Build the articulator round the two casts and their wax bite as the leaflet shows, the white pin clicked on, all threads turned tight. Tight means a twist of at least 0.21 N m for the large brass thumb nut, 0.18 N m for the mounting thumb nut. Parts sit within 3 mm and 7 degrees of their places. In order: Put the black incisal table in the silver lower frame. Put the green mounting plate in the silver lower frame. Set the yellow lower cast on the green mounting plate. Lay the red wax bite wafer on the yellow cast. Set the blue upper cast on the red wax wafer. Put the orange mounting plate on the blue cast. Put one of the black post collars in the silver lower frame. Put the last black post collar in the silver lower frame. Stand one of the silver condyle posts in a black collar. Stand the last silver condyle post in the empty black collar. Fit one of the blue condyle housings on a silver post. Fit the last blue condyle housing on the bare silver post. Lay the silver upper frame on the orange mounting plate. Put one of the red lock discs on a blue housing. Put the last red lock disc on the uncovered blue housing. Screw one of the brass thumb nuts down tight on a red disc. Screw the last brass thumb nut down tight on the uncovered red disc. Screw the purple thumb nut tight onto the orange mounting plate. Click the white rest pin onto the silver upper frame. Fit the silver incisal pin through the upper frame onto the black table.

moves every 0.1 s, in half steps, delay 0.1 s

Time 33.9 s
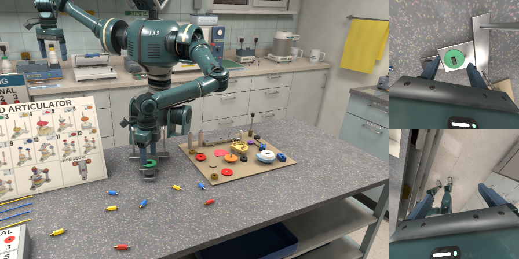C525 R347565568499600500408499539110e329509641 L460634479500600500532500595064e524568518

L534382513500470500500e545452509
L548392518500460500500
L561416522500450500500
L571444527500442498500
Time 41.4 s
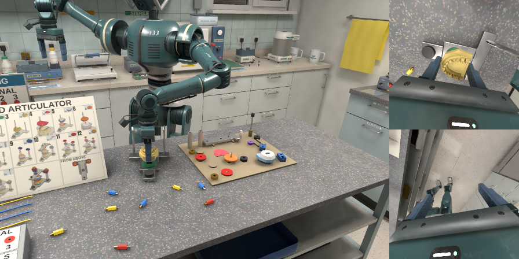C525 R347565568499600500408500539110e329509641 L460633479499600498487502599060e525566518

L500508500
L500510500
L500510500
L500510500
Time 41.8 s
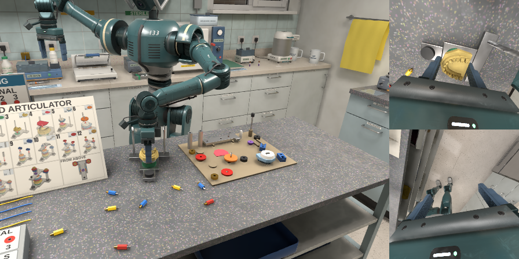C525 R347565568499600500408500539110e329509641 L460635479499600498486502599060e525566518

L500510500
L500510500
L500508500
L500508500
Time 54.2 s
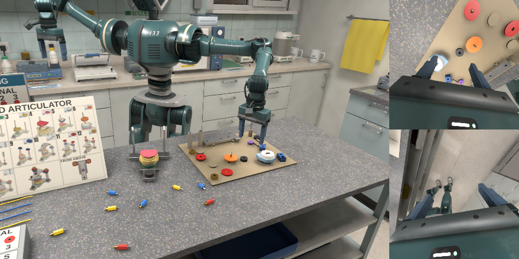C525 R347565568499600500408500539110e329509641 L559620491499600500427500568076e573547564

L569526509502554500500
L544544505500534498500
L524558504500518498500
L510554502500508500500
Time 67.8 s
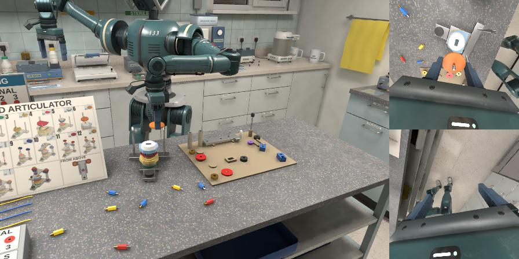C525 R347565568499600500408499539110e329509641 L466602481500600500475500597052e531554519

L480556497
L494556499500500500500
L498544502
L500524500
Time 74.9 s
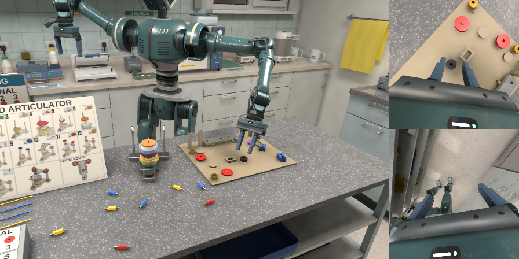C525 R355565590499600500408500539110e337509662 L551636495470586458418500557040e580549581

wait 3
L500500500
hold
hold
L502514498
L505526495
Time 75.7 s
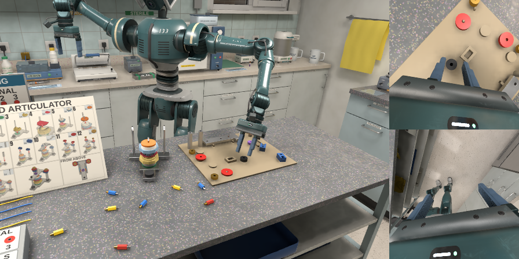C525 R355565590499600500408499539110e337509662 L551638495470586458418500557040e580550580

L505530497
L500524498
L500514500
hold
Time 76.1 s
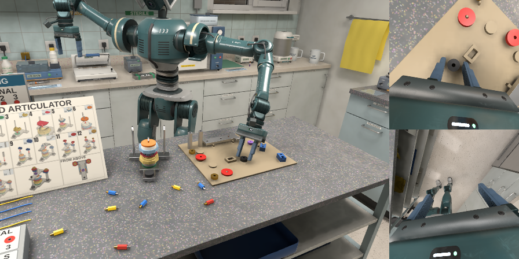C525 R355565590499600500408499539110e337509662 L552643494470586458418500557040e579552578

hold
hold
L500500500500498500460
hold
hold
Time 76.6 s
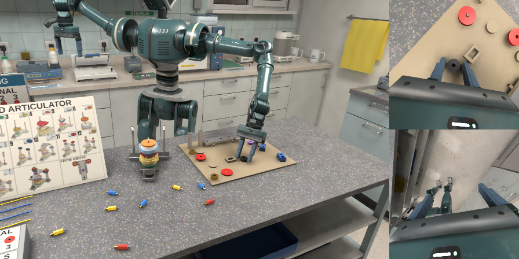C525 R355565590499600500408499539110e337509662 L552644494471586458418500557037e578552577

hold
hold
hold
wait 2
L498462500
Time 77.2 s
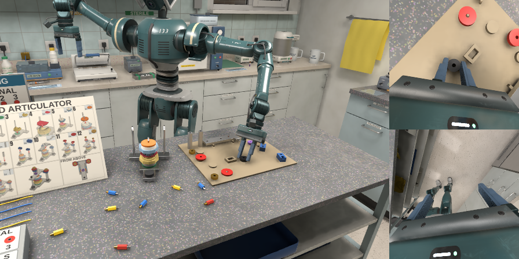C525 R355565590499600500408500539110e337509662 L552644494471586458418500557028e578552577

L492424501
L469410501
L443420503
L411430502500498502500
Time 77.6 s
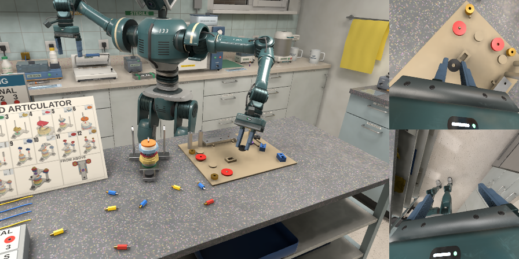C525 R355565590499600500408499539110e337509662 L547629495471586458418500557028e581548582

L388438503500496502500
L376442505500496502500
L374440505498496500500
L374440505498496500500
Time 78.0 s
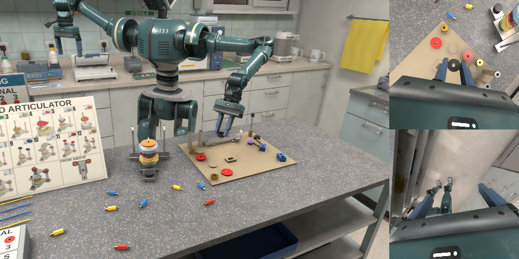C525 R355565590499600500408499539110e337509662 L524616496472585457416500555028e580548581

L376440505500496502500
L376440505500496502500e462520431
L375440507500496502500e451512426
L382442506500496500500
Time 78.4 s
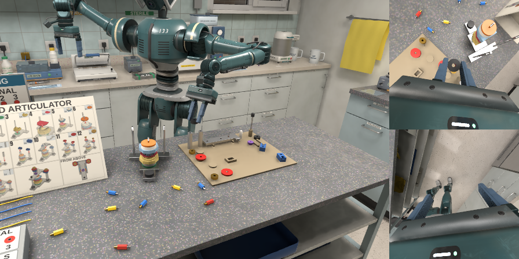C525 R355565590499600500408499539110e337509662 L494601497473585455415500552028e571553566

L394454506500496500500
L410470504
L429492503500498502500
L455526503
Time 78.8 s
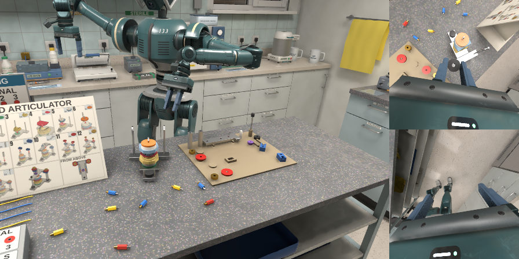C525 R355565590499600500408499539110e337509662 L475594499474585454413500550028e559555553

L477554503
L492558501
L498546500
L500524500
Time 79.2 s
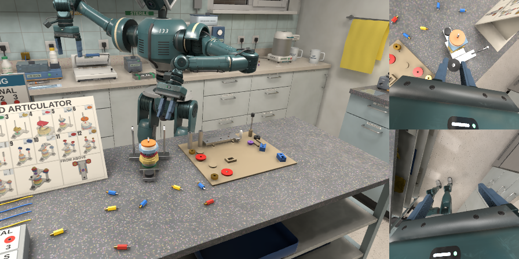C525 R355565590499600500408499539110e337509662 L472604499474585454413500550028e557558551

hold
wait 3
L500504500
L500508500
L500512500502500498500
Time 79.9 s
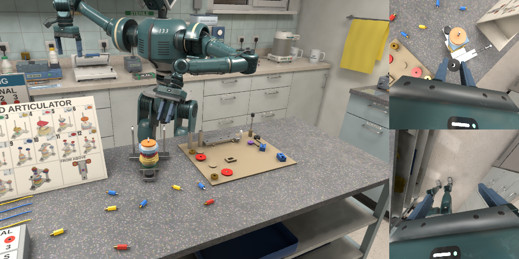C525 R355565590499600500408500539110e337509662 L472606499473585454413500550028e557560552

L500512498
L500512498
L502510500
L502510500
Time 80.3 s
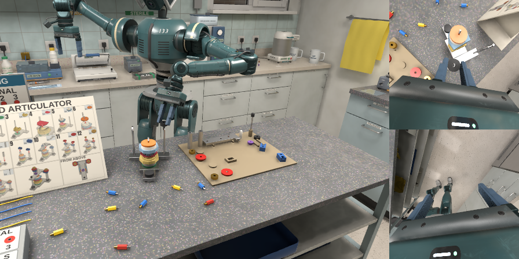C525 R355565590499600500408500539110e337509662 L472609499474585455413500550028e556560551

L502512500
L500512500
L500512500
L500512500
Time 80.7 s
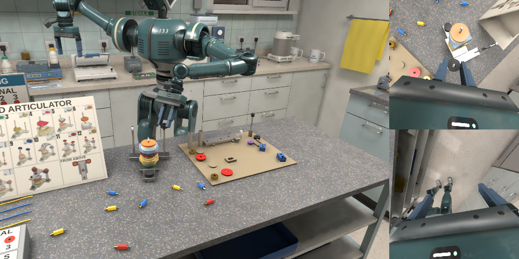C525 R355565590499600500408500539110e337509662 L472611499474585455413500550028e556561552

L500512500
L500510500
L500510500
L500510500
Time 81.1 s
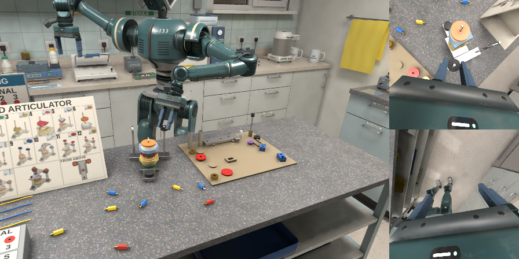C525 R355565590499600500408500539110e337509662 L472613499474585455413500550028e556562552

hold
hold
hold
L500526502e500502500
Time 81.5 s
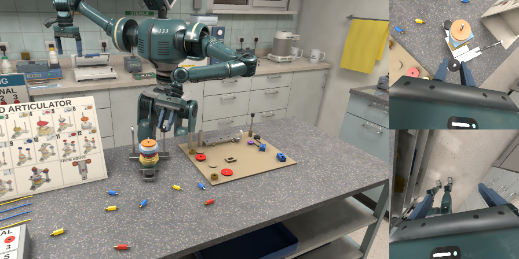C525 R355565590499600500408499539110e337509662 L472615498474585455413500550028e556562552

L500554502e496510499
L502572502
L502576502
L502576502
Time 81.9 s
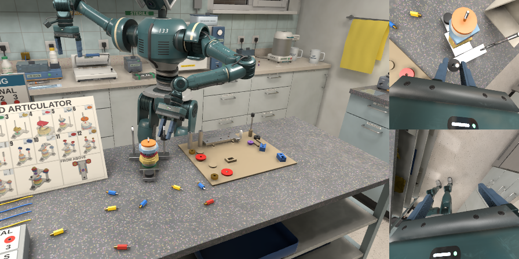C525 R355565590499600500408500539110e337509662 L472626498474585455413500550028e555564551

L502570502
L502558502
L502542502
L502524502
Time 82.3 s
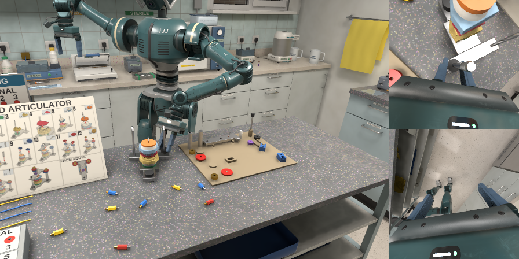C525 R355565590499600500408500539110e337509662 L472640498474585455413500550028e553571552

hold
hold
L500500500500500500500
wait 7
L500500500500500500512
hold
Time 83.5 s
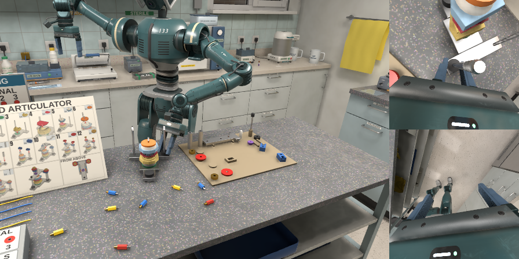C525 R355565590499600500408500539110e337509662 L472641498474585454413500550028e553572552

hold
hold
hold
hold
L500460500
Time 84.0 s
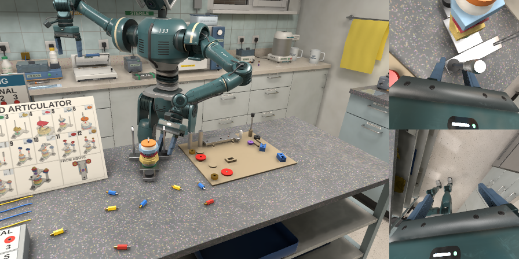C525 R355565590499600500408499539110e337509662 L472641498474585455413500550040e553572552

L500418500500500500497
L500384498
L500372500
L500368500
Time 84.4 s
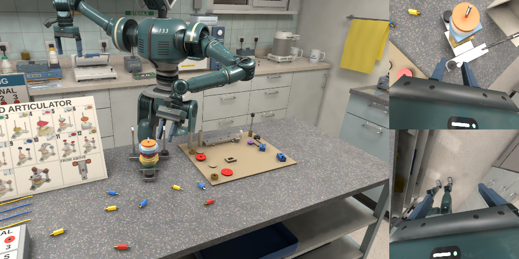C525 R355565590499600500408500539110e337509662 L472623498474585454413500550037e555566552

L504374501502504498500e509454497
L515396504502510498500e517458507
L528420513500516500500e533466523
L551454522500528502500
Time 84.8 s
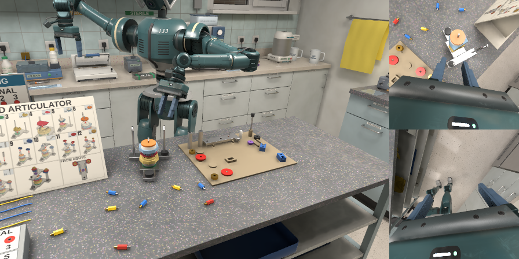C525 R355565590499600500408500539110e337509662 L475597500471585457417500556037e560556554

L572480533502542500500
L594500543502552500500
L609510551502560500500
L617514553500564500500
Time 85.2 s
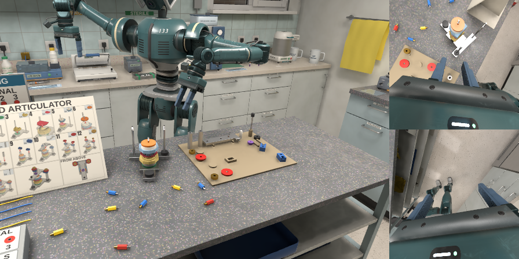C525 R355565590499600500408500539110e337509662 L491595507460586468437500578037e572552567

L617514555500566500500
L619516557502566500500
L623516558502568500500
L627518558502570500500e513490547
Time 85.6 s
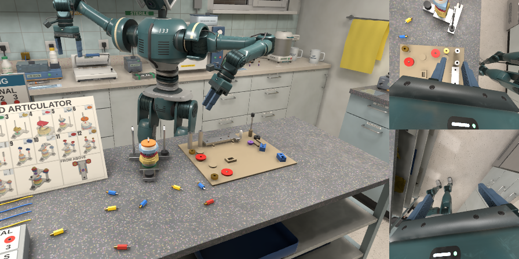C525 R355565590499600500408500539110e337509662 L516598519449586489479500598037e582545587

L628518561502570500500e509500534
L628516561502568498500
L630516561502568498500
L630520559502568498500
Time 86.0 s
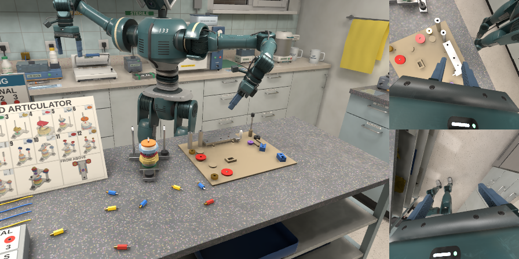C525 R355565590499600500408500539110e337509662 L543601531450586514528501596037e585544596

L627522556502568498500
L614534550502560498500
L593552541502548498500
L566580529503534496500
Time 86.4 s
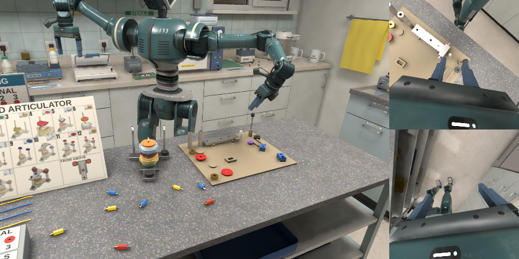C525 R355565590499600500408500539110e337509662 L568607542461586534567501575037e585543597

L544602519503522496500
L523606510502512498500
L510596504500506498500
L502574500
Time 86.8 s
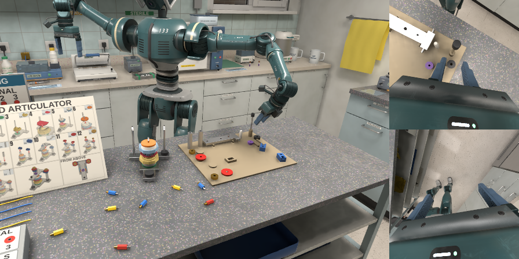C525 R355565590499600500408500539110e337509662 L576628545466585540576500564037e583545590

L500550500
L500526500
L500510500
hold
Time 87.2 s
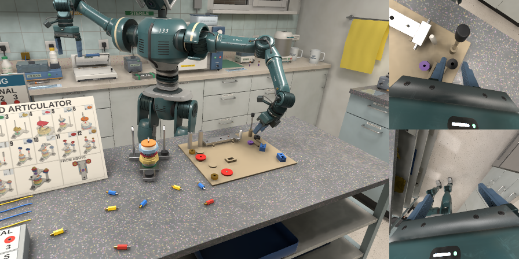C525 R355565590499600500408500539110e337509662 L576637545467586540577500564037e582548585

hold
hold
L498516502
L495532503500498502500
L495538503
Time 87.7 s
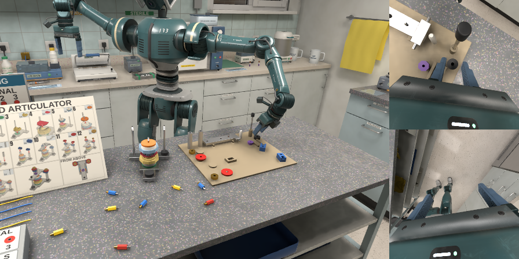C525 R355565590499600500408500539110e337509662 L575639545467586539577500564037e581548584

L498532502500500500500
L500518500
hold
hold
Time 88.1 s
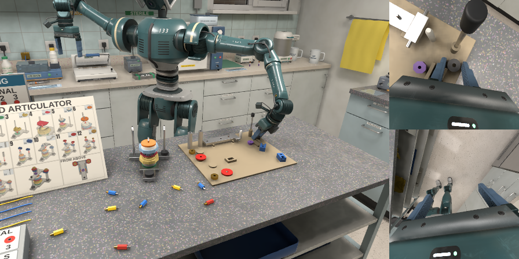C525 R355565590499600500408500539110e337509662 L575645545467586539576500565037e580550581

L500500500500500500463
hold
hold
hold
hold
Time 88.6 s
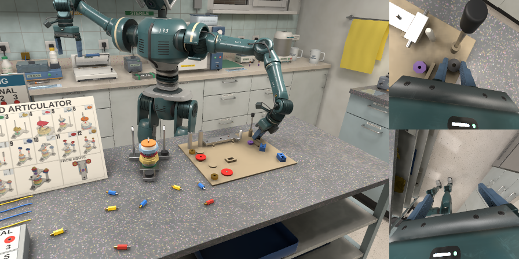C525 R355565590499600500408500539110e337509662 L575645545467586539576500565028e580550581

hold
L500458500
L500414500
L500382500e521472560
L496370499e517482559
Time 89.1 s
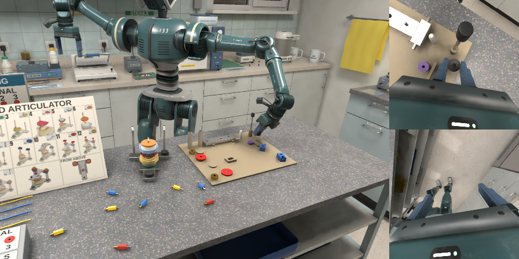C525 R355565590499600500408499539110e337509662 L575636545467586539576500565028e582547586

L494366497e512486552
L490372496502496500500e507484535
L479388493502492500500e503486519
L462412486502488502500e501494508
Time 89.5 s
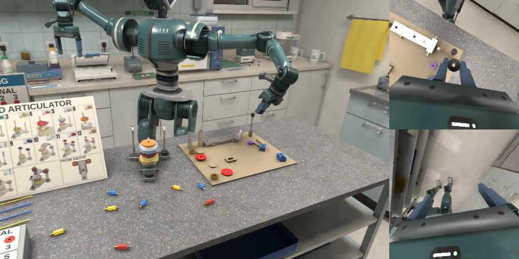C525 R355565590499600500408499539110e337509662 L574609545467586538576500565028e585543597

L435442476502478502500e500502500
L408466465500468502500e499506492
L385484456500462500500
L372492452500456500500
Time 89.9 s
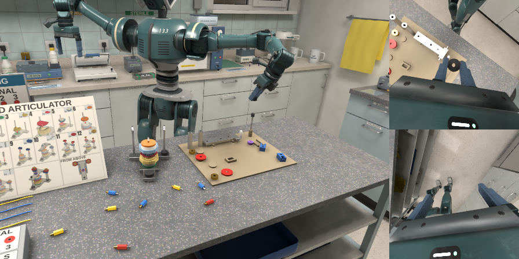C525 R355565590499600500408499539110e337509662 L562595541461586533565500576028e585543598

L366496449500452502500
L364496448498452502500
L364496448498452502500
L367496447498452502500
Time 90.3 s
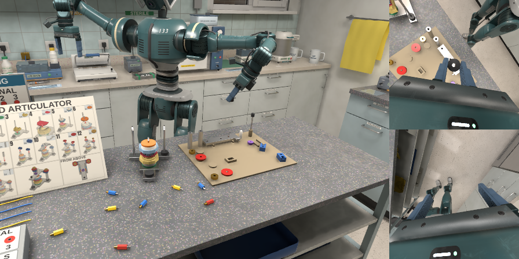C525 R355565590499600500408499539110e337509662 L534593530453586519537499593028e584544592

L367498447498452502500
L367498447498452502500
L367496447500452502500
L369496447500452500500
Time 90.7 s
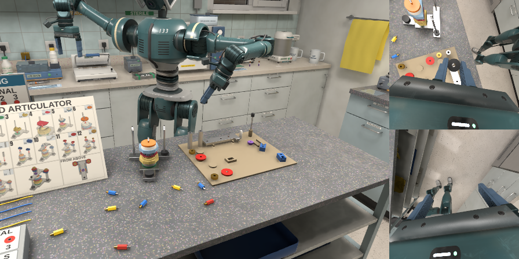C525 R355565590499600500408499539110e337509662 L506592520449586502503500600028e579548580

L369496447498452500500e443524410
L367496447496452501500e429520408
L369494447496452501500e412516405
L371496447498452500500e399512407
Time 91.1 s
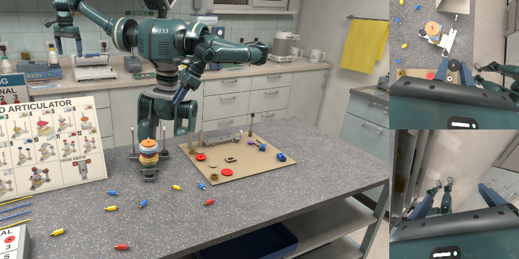C525 R355565590499600500408499539110e337509662 L479591509451586484469500595028e567553561

L376496448498454500500e392506416
L384500452498458500500e386502428
L405510461498464500500
L428524470498472500500
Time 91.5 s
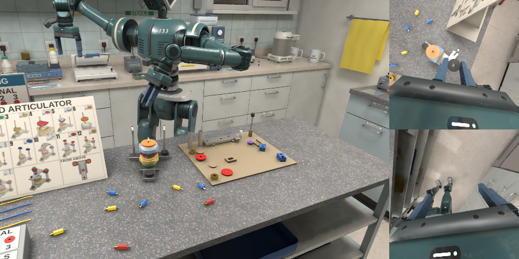C525 R355565590499600500408499539110e337509662 L450590498460586468437500578028e540555541

L456548481498484500500
L479566491498492500500
L492564497
L498546498
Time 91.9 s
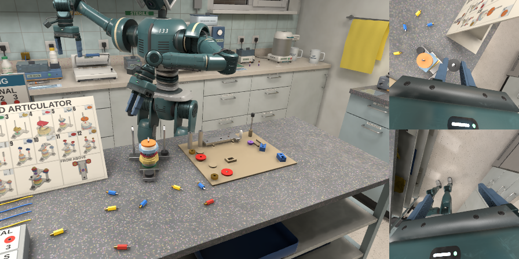C525 R355565590499600500408499539110e337509662 L442599495463585463429500571028e534558539

L500524500
hold
hold
hold
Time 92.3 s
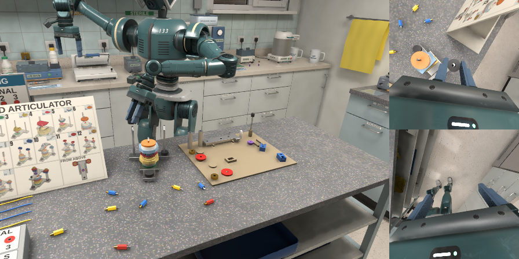C525 R355565590499600500408500539110e337509662 L442605495464585463429501570028e534561539

hold
L500502498
L500506498
L500510500502500500500
L500512500
L500512500
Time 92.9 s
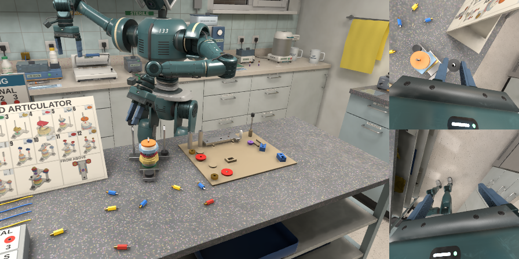C525 R355565590499600500408500539110e337509662 L442607495463585463429500570028e534562539

L502512500
L502510500
L500510500
L500512500
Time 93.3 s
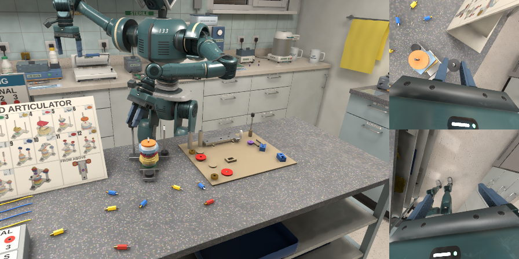C525 R355565590499600500408500539110e337509662 L442609495463585463429500570028e534563539

L500512500
L500510500
L500510500
L500512500
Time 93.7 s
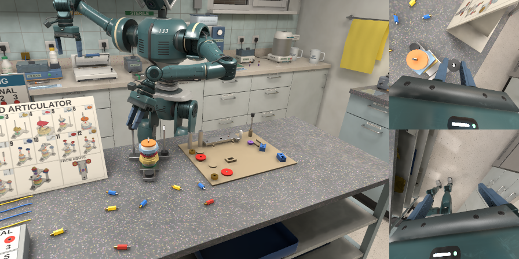C525 R355565590499600500408500539110e337509662 L442611495463586463429500570028e533563540

L500512500
L500510500
L500510500
L500508500
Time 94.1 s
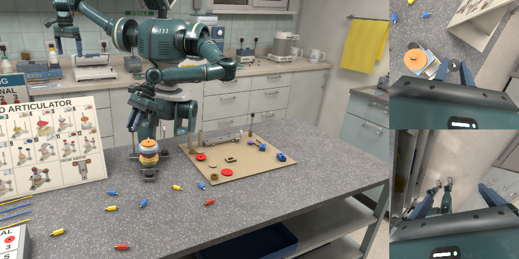C525 R355565590499600500408500539110e337509662 L442613494463585463429500570028e533565540

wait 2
L500504502
L500502502
hold
L500502502
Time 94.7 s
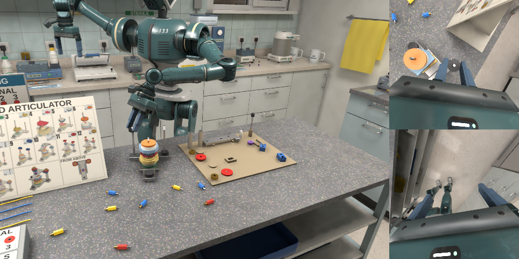C525 R355565590499600500408499539110e337509662 L442614495463586463429500570028e533565540

hold
L500504500
hold
hold
hold
